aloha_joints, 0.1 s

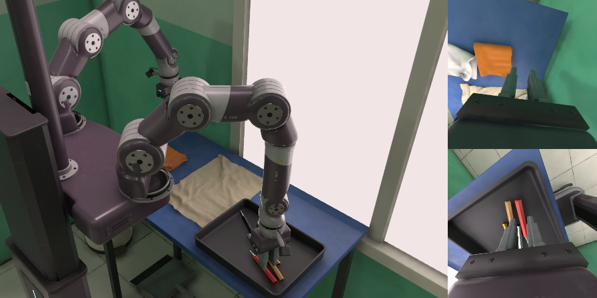R joints 46 45 32 103 -2 1 -115, 276 -410 54, -1 1 -100, -95 32 1, 22. L joints 7 43 18 86 0 28 -96, 515 244 163, 8 1 -100, 100 1 8, 25. Torso joints 811. Base. Camera -444 -913 1041, 60 56 -58, 69 -72 1
[0.121, 0.755, 0.310, 1.509, -0.001, 0.490, -1.680, 0.27, 0.799, 0.778, 0.566, 1.796, -0.041, 0.009, -2.007, 0.24, 0.811, 0.000, 0.000, 0.000]

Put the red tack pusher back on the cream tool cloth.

[0.121, 0.755, 0.310, 1.508, -0.001, 0.490, -1.679, 0.27, 0.799, 0.789, 0.564, 1.792, -0.042, 0.003, -2.007, 0.24, 0.811, 0.000, 0.000, 0.000]
